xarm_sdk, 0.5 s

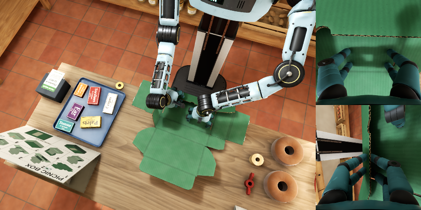R 366 -76 896, -55 32 -77, 81 -2 -59, 0, tips 18 -8 131, 19 6 129, -19 4 129, -19 -11 131. L 441 54 876, 1 0 -100, 0 100 0, 80, tips 18 48 131, 19 -48 131, -19 -48 131, -19 48 131. Base. Camera 797 9 1960, -31 -15 -94, -35 94 -3
right.set_servo_cartesian([366.0, -75.8, 896.4, -142.8, -14.4, 77.8])
right.set_gripper_position(0)
right.move_thumb(18.4, -8.1, 130.8)
right.move_index(18.6, 6.5, 129.4)
right.move_middle(-18.6, 3.6, 129.1)
right.move_ring(-18.6, -11.2, 130.8)
left.set_servo_cartesian([441.0, 54.4, 876.4, -179.9, 0.4, 180.0])
left.set_gripper_position(608)
left.move_thumb(18.3, 48.5, 130.9)
left.move_index(18.6, -47.6, 131.0)
left.move_middle(-18.6, -47.7, 131.2)
left.move_ring(-18.6, 48.3, 131.0)
base.move(0.0, 0.0, 0.0)

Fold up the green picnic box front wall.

right.set_servo_cartesian([374.8, -75.0, 885.3, -136.9, -13.3, 76.0])
right.set_gripper_position(4)
right.move_thumb(18.4, 4.8, 125.1)
right.move_index(18.6, -5.1, 123.0)
right.move_middle(-18.6, -6.7, 123.2)
right.move_ring(-18.6, 7.5, 122.6)
left.set_servo_cartesian([439.5, 55.8, 864.7, -180.0, 0.1, 179.8])
left.set_gripper_position(597)
left.move_thumb(18.4, 47.0, 131.6)
left.move_index(18.6, -46.3, 130.9)
left.move_middle(-18.6, -47.0, 131.2)
left.move_ring(-18.6, 47.7, 131.3)
